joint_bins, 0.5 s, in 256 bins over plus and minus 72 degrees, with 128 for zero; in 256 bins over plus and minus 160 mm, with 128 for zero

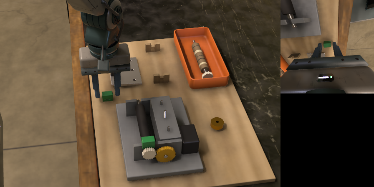R joints 3 28 35 123 -28 36 -34, 430 182 40, 0 0 -100, -100 8 0, 37. Torso joints 507. Base. Camera 326 -643 784, 16 72 -67, 97 -22 0

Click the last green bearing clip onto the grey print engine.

127 129 127 128 127 127 129 0 128 128 128 128
